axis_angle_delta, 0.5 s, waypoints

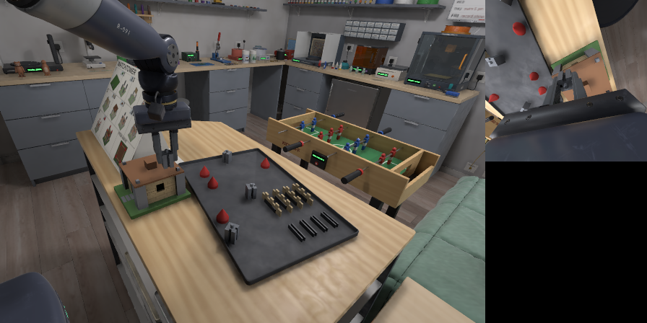R 436 237 136, 0 -1 -100, -98 20 0, 23. Base. Camera 238 -267 429, 56 66 -50, 78 -62 6

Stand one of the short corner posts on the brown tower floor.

position: -6.2 9.5 0.7; rotation: 0.03 0.02 1.00 9.4; gripper: 1.4
base: 0.0 0.0 0.0
